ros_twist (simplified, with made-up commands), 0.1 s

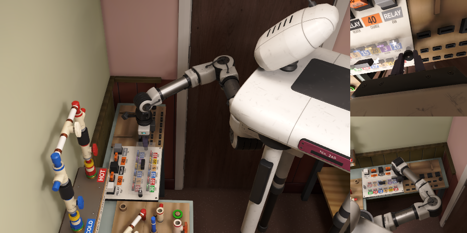R 676 26 58, 0 0 -100, 57 -83 0, 25. Base. Camera -33 845 1156, 42 -62 -66, -82 -57 1

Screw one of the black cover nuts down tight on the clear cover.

twist: {linear: {x: 0.000, y: 0.000, z: 0.000}, angular: {x: 0.01, y: 0.01, z: -2.08}}
gripper: {position: 0.000}
cmd_vel: {linear: {x: 0.000, y: 0.000}, angular: {z: 0.00}}
